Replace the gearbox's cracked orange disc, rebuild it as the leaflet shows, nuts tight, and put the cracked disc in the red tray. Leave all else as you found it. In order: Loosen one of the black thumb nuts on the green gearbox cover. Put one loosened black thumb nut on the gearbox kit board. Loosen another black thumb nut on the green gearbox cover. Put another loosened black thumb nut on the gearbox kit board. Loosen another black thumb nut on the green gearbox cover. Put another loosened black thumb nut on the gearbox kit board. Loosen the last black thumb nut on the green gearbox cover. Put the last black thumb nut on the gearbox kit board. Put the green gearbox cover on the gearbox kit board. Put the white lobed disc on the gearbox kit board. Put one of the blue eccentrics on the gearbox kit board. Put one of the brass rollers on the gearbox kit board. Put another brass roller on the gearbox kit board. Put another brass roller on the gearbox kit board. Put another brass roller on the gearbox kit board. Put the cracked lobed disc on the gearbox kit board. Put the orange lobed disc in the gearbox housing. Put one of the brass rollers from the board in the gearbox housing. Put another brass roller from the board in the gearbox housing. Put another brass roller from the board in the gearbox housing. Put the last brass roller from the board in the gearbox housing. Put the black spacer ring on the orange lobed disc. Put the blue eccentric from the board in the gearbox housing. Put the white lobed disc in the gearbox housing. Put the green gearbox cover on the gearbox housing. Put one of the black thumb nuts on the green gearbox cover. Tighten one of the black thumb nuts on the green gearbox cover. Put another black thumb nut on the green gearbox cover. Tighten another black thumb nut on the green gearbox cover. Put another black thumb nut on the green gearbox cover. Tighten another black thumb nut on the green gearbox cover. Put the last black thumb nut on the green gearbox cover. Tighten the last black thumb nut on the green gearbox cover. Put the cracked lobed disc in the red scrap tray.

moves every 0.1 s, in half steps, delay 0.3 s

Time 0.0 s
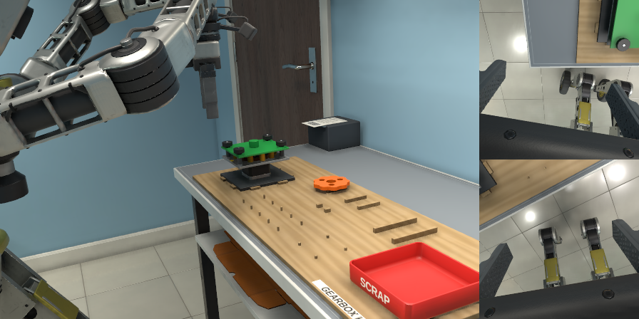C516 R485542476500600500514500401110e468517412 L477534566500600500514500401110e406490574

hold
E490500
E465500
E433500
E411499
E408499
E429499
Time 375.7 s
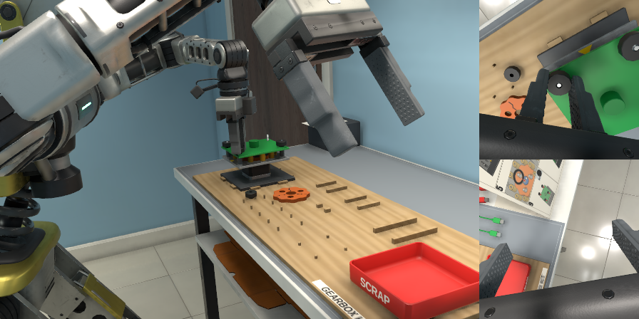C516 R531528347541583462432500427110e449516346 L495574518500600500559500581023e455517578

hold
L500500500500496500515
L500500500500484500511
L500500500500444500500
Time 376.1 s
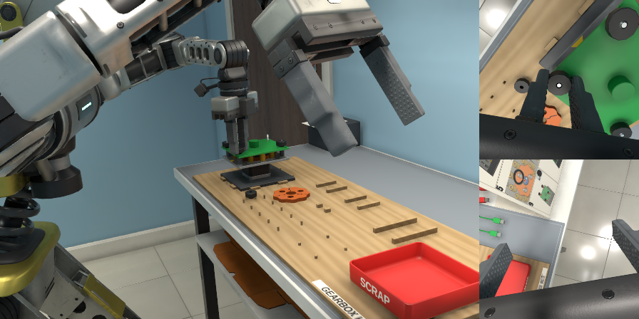C516 R531527347541583462432500427110e449516346 L495574518500600500562500578024e455517578

L500500500500404500500e498488498
L500500500500384500500
L500500500500382500500
L500500500500380500500e498486496
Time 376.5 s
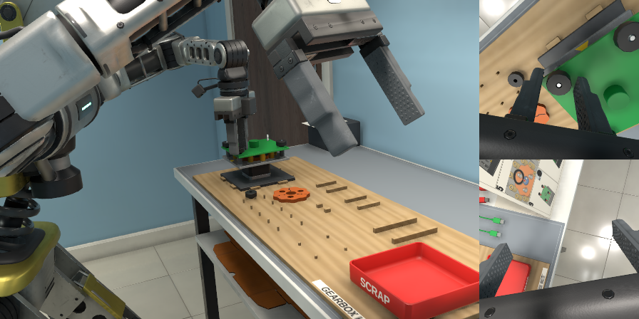C516 R531527347541583462432500426110e449516346 L495574518500600500528500596034e455516578

L500500500502380500500
L500500500502380500500
L500500500500380500500e498488498
L500500500500382500500
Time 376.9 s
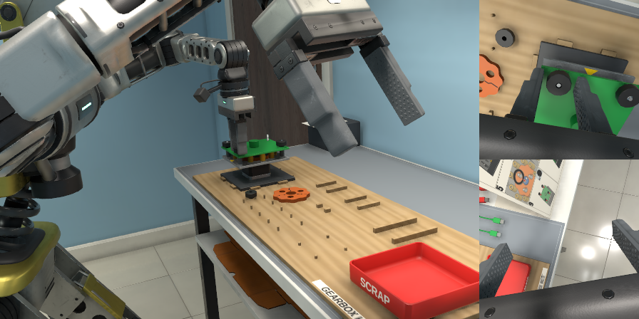C516 R531528347541583462432500427110e449516346 L495574518500600500436500576034e454514577

L500500500500382500500e498484496
L500500500500380500500
L500498500500380500500
L500500500500380500500e498486494
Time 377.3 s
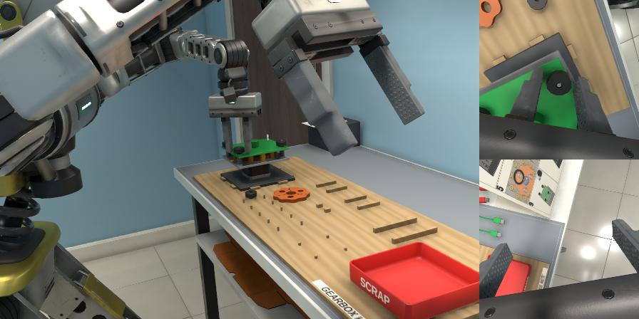C516 R531527347541583462432500427110e449516345 L495574518500600500401500510034e454511577

L500500500500380500500
L500500500500382500500
L500500500500382500500e498482492
L500500500500380500500
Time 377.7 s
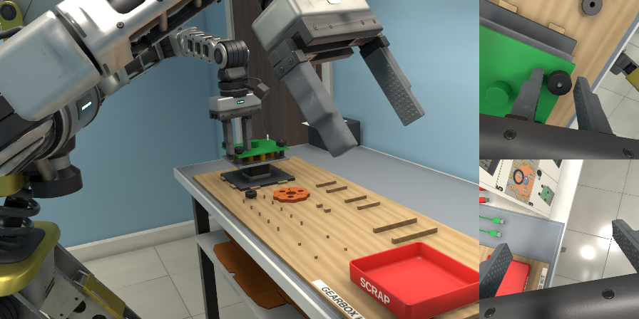C516 R531528347541583462432500427110e449516345 L495574518500600500429500430034e453508576

L500498500500380500500
L500500500500380500500e496482494
L500500500500380500500
L500500500500382500500
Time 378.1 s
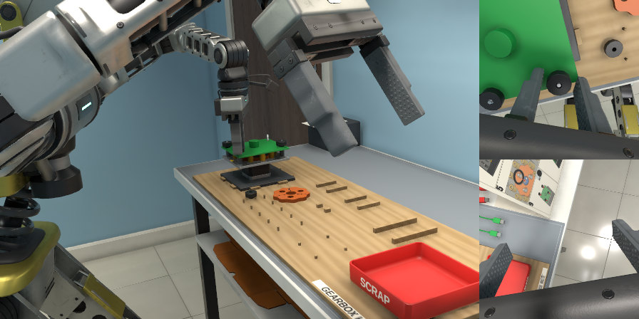C516 R531527347541583462432500427110e449516346 L495574518500600500520500402034e453505575

L500500500500382500500e496480490
L500500500500380500500
L500498500500380500500
L500500500500380500500e497476488
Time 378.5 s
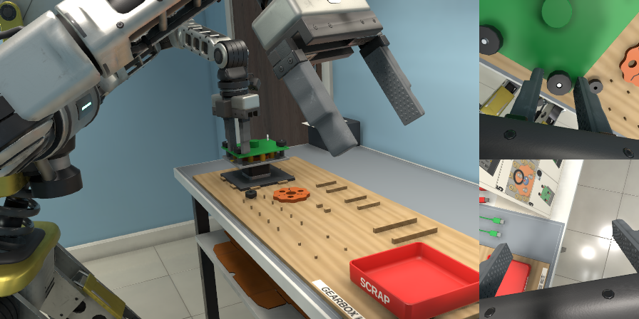C516 R531528347541583462432500426110e449516346 L495574518500600500588500452034e452501573

L500500500500388500500
L500500500500430500500
L500500500500474500500
L500500500
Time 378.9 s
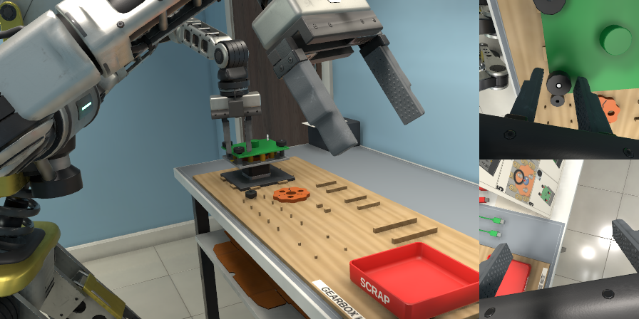C516 R531527347541583462432500426110e449516346 L495573518500600500597500525034e451497571

hold
hold
hold
L500500500500500500480
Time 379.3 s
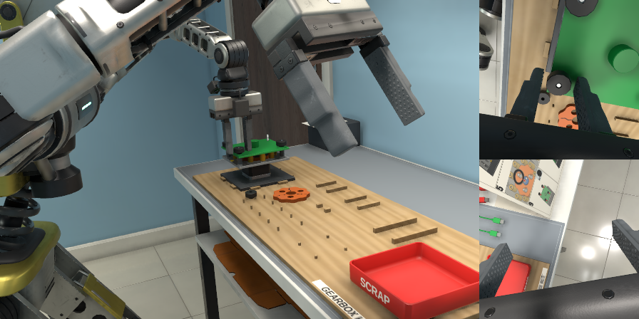C516 R531528347541583462432500427110e449516345 L495574518500600500593500536034e451496571

hold
hold
hold
L500500500500526500500
L500500500500574500500
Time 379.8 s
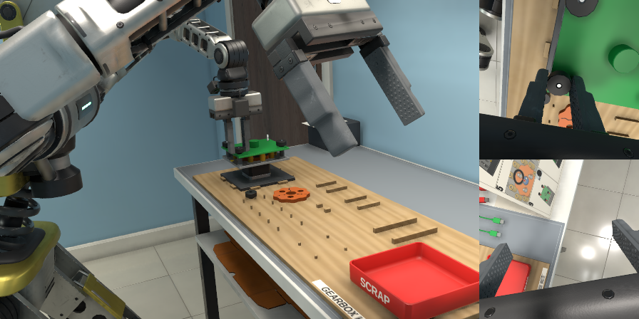C516 R531528347541583462432500427110e449516345 L495574518500600500593500536025e451496571

L500500500500608500500e504518508
L500500500500618500500
L500500500500620500500
L500500500500622500500e504518508
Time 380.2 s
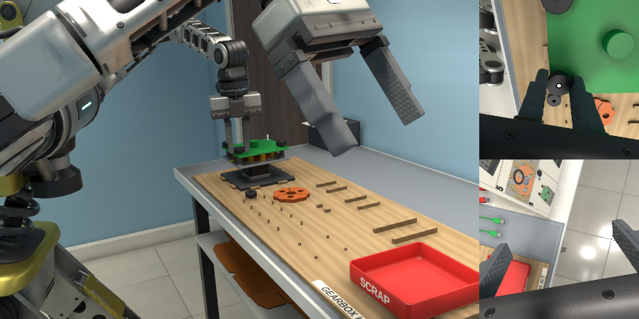C516 R531528347541583462432500426110e449516345 L495574518500600500600500491025e452499572

L500500500500620500500
L500500500500620500500
L500500500500620500500e504516506
L498500500500620500500
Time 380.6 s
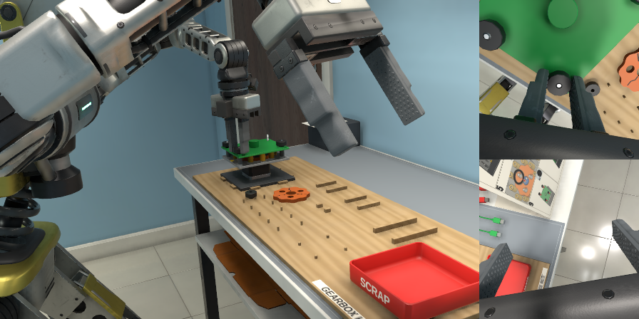C516 R531528347541583463432500427110e449516346 L495574518500600500556500417025e452503574

L498500500500620500500e502512504
L498500500500622502500
L500500500500622502500
L500500500500620500500e502512504
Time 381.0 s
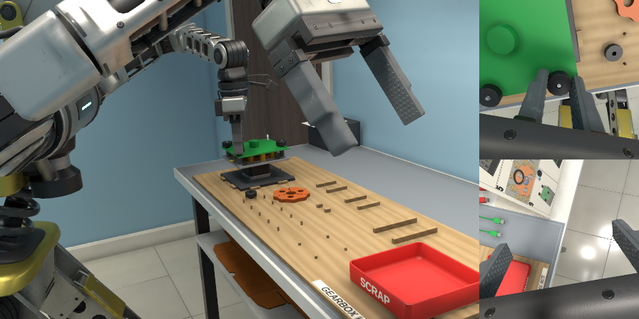C516 R531528347541583462432500427110e449516345 L495574518500600500461500408025e453507575

L500500500500620500500
L500500500500620500500
L500500500500620500500e502512504
L500500500500620500500
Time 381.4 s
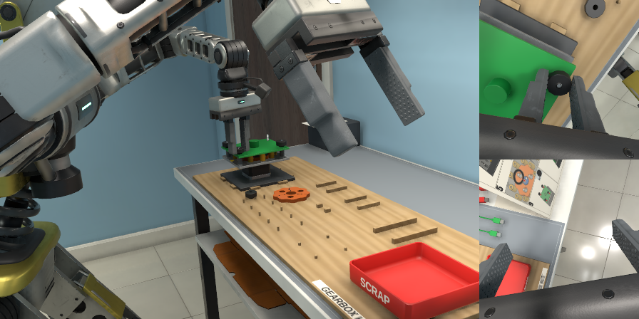C516 R531528347541583462432500426110e449516346 L495574518500600500404500472025e454510576

L500500500500620500500
L500500500500622500500e502510502
L500500500500622500500
L500500500500620500500
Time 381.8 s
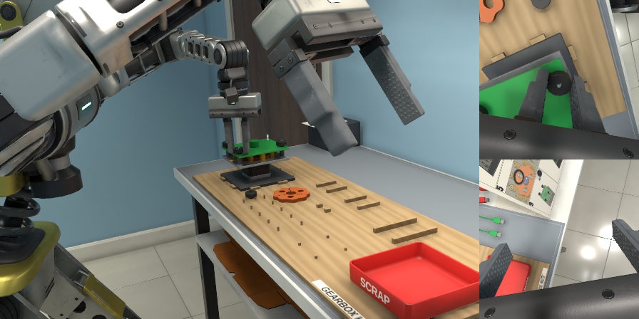C516 R531527347541583462432500426110e449516346 L495574518500600500417500556025e454513577

L500500500500620500500e502508500
L500500500500620500500
L500500500500620500500
L500500500500620500500e502508500
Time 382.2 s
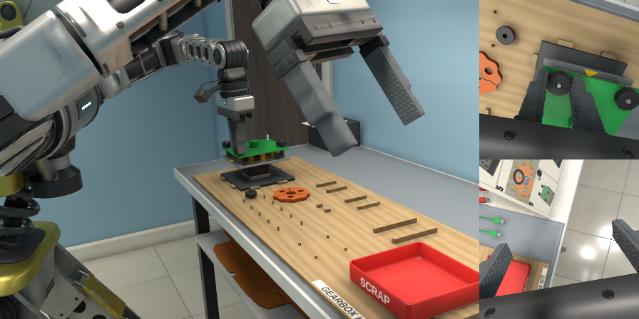C516 R531528347541583462432500427110e449516345 L495574518500600500491500600025e454515578

L500500500500594500500
L500500500500548500500
hold
hold
